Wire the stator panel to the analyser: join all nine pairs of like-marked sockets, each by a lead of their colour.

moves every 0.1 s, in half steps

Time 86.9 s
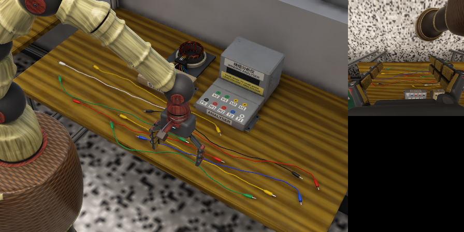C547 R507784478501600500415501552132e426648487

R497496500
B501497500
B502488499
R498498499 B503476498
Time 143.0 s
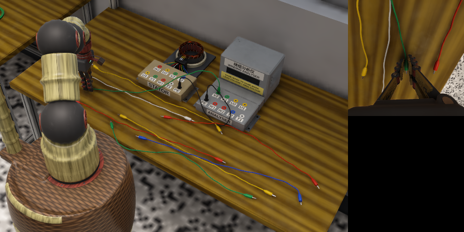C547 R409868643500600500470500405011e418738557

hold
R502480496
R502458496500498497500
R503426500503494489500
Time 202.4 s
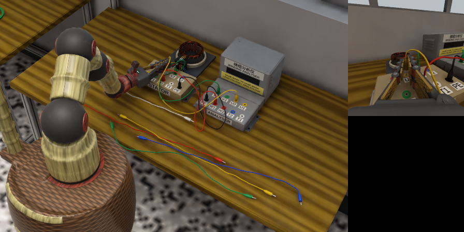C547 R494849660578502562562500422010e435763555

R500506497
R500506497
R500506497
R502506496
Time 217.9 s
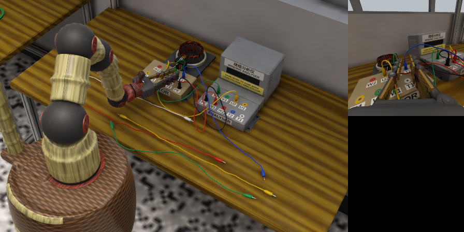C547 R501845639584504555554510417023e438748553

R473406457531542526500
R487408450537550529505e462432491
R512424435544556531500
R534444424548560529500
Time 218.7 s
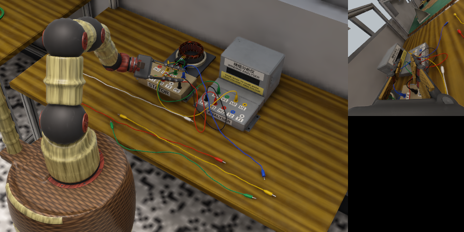C547 R511825612596526493477569431028e436727550

R571504417554566516500
R571504417555566510500
R571506417555566507500
R571506417554566506500
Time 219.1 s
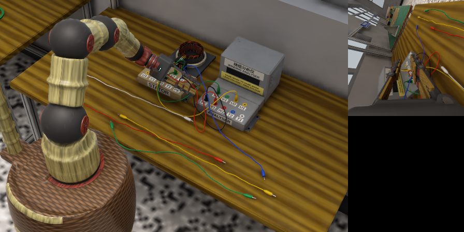C547 R523827598586540467451582471028e448724548

R572504419552566504500
R569504419550568501500
R568504420550568498500
R568506420548568497500
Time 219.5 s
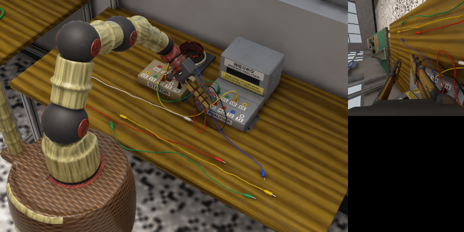C547 R540829580562559448451580534028e462721542

R568506420547568495500
R569506422546570494500
R569504422543570491500
R569504422543570491500
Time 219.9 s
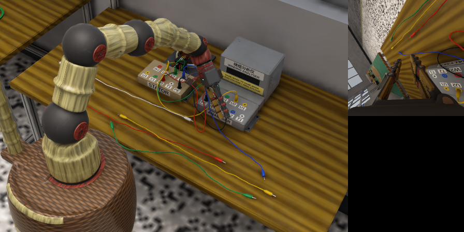C547 R554831565537575446482563575028e476718533

R568506423540572491500
R569504424540572491500
R568506423537572491500
R568504423536572489500
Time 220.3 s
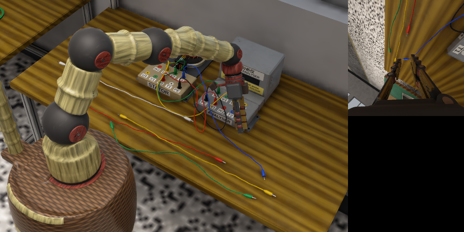C547 R569832549516588455528539588028e488717522

R566506424536574489500
R566510427536574489500
R562524431534576491500
R556542439532574490500
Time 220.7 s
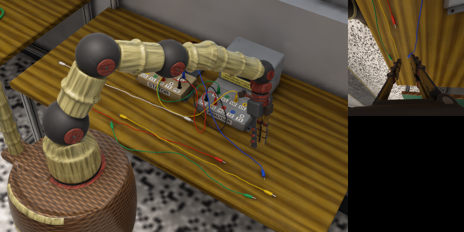C547 R583836534503597474573516567028e499718509

R542566454529568493500
R527582470526560493500
R511586485522552494500e531552478
R499576496517542495500
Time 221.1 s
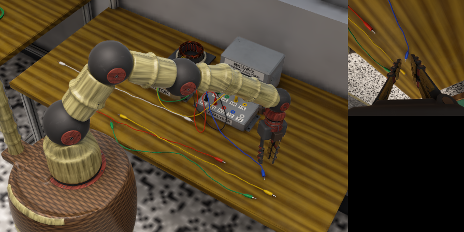C547 R590852527499600492595504530028e507727500

R494554503514532495500
R494536503510524496500
R496514501506514497500
hold
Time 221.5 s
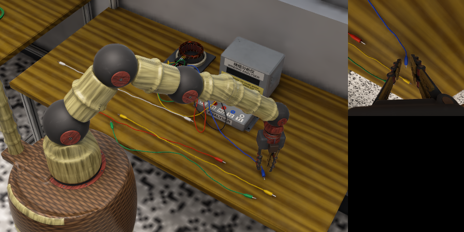C547 R590861527500600500599500512028e508732498

hold
hold
hold
R496496501
R493496501
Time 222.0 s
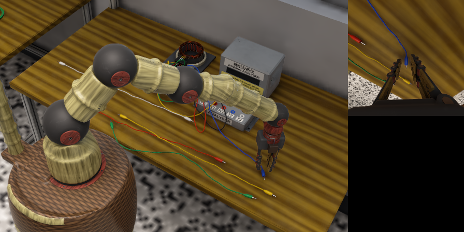C547 R590861527500600500599500512028e508731498

R493496501
hold
hold
R499514501500504500492
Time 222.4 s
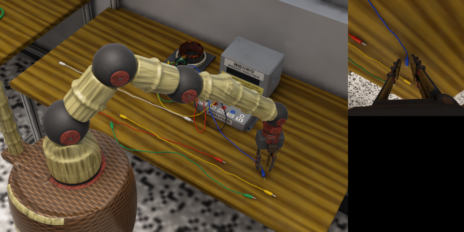C547 R590861527500600500599500512028e508731499

R501530501500508500500
R499536501500508500500
R500528500
R497514500
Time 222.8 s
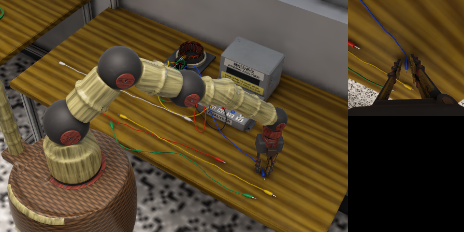C547 R590868528499600500600501507023e510736499

R496502498501500499477
R493502498
hold
hold
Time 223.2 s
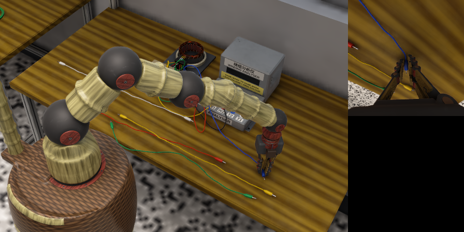C547 R591868528500600500600500507011e510737499

R494482500
R494458500501500501500
R497426503511500503500
R494406505522500507500e494456473
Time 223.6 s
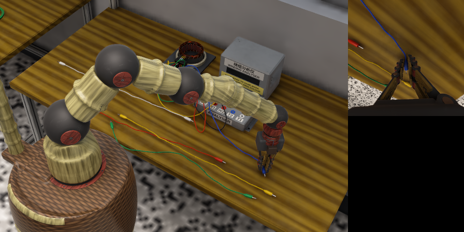C547 R590863528500600501600500507010e509731498

R489396515535502512500
R486394529543504515500
R478404547549504515500
R471416564553504514500
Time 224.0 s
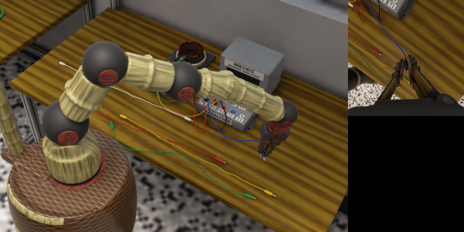C547 R587841534492595530600507506010e506720491

R465428577555504510500
R460438587555506507500
R454456592555508504500
R455466597556510503500
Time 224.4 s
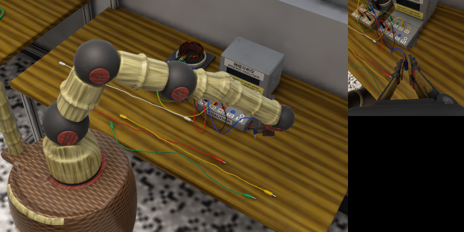C547 R580830551489578562599510506010e502718488

R454472598557512500500
R455474600554514497500
R455476600554518494500
R455484597553520493500
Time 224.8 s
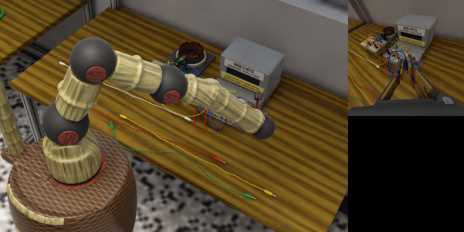C547 R573826568495554584600508501010e496723489

R460504593550522490500
R467526586549524488500
R477556567543526488500
R488576546537526488500
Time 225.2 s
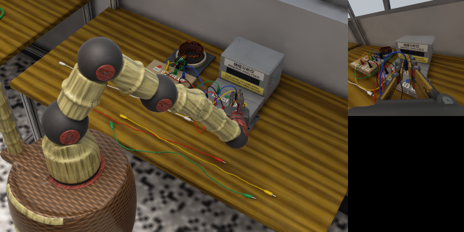C547 R565830588513519597599503486010e490739495

R496580528529522490500
R498576515522518491500
R498558507513514494500
R496540504
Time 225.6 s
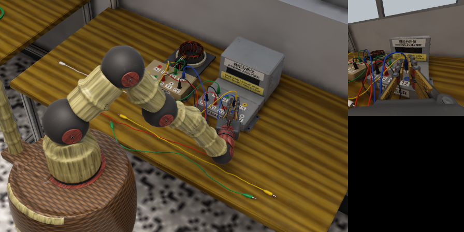C547 R565844593525503597597500475010e491759500

R497518503501502499500
hold
hold
R497498500
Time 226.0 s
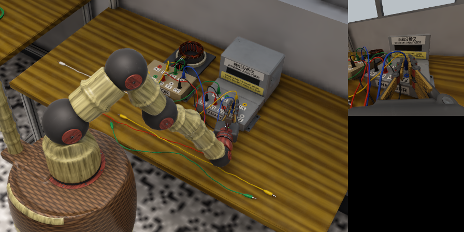C547 R565848593527501596596500473010e491762500

hold
R497500500
R500500500e512506508
R500504500e516504509
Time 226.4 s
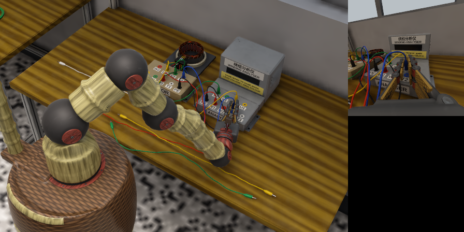C547 R565849593526502596596500474010e492762501

R500504500e516504509
R496506498e515506508
R496506498e516504509
hold
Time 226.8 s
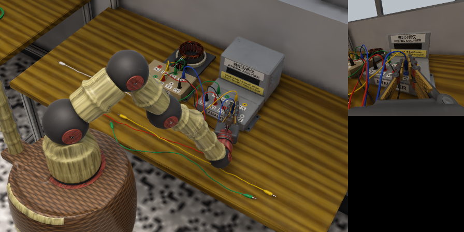C547 R566851593527501596596500473010e495762502

hold
hold
R496512498499500501500
R495524497e511514506
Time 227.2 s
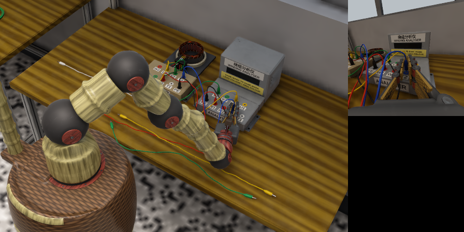C547 R566852593526501596596500474010e495763502

R490532495496500501500e516512509
R489540494491500502500
R486546491488500505500
R484556491486500505500
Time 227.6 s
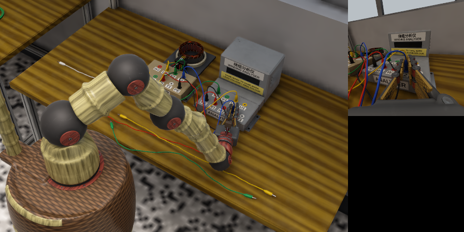C547 R566853593526500597597499474010e498765503

R484558491
R484546491
R489522494493502507500
R493500498497502505513
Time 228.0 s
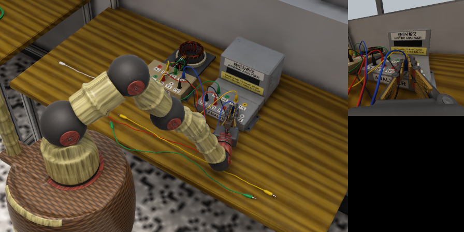C547 R566855593526501596596498474010e498766503

R496494498498500504500
R495492497
R494492497499500501500
hold
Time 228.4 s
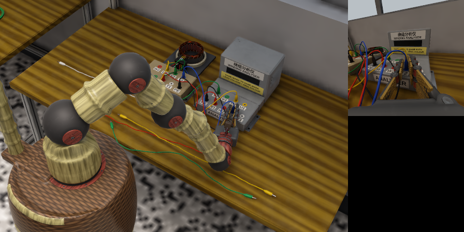C547 R565854593527501596596500473018e498764503

hold
hold
hold
hold
R492492483
